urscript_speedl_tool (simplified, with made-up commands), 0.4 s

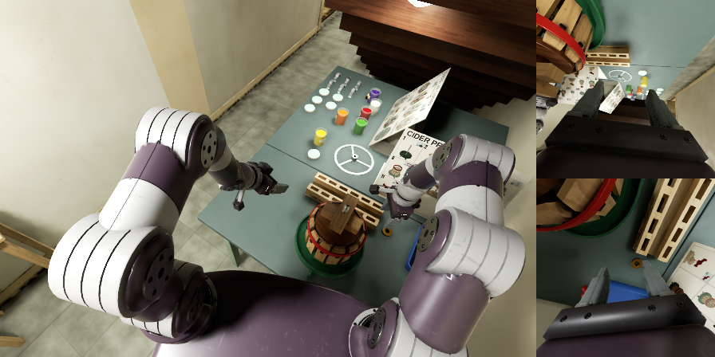R 403 796 388, -1 100 -2, 10 2 99, 58. L 21 675 457, 51 74 43, -66 1 75, 74. Base. Camera 969, 0 82 57, 100 0 0

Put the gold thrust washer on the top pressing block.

right: speedl(in_tool([-0.128, 0.049, 0.223, 0.01, 0.00, 0.82]), a=5)
right: rq_move(99)
left: speedl(in_tool([0.000, -0.001, 0.000, 0.00, 0.00, 0.00]), a=5)
left: rq_move(53)
set_base([0.000, 0.000, 0.000])
